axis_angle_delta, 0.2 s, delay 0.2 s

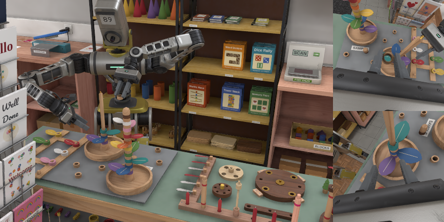R 472 -112 1012, -22 70 -68, 95 31 1, 52. L 445 52 1150, 66 -32 -68, -43 -90 0, 26. Base. Camera 2018 259 1800, -91 0 -42, 0 100 0

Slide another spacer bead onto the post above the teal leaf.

right position: -2.2 -8.9 -3.0; rotation: 0.07 0.02 -1.00 6.2
left position: -0.4 -3.3 4.7; rotation: 0.01 0.00 -1.00 10.0; gripper: 0.0
base: 0.0 0.0 0.0
